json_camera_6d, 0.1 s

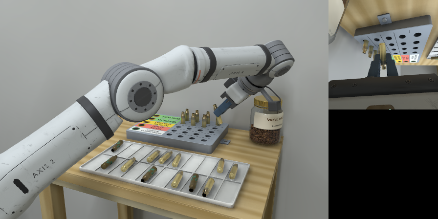R 162 4 885, -45 55 70, -64 35 -68, 12. Camera 355, 0 -96 -29
{"arm": {"position": [0.162, 0.004, 0.885], "rotation": [0.627, 0.755, -0.195, -0.638, 0.353, -0.684], "gripper": 0.012}}

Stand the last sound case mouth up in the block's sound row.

{"arm": {"position": [0.163, 0.013, 0.906], "rotation": [0.487, 0.855, -0.179, -0.723, 0.279, -0.631], "gripper": 0.009}}
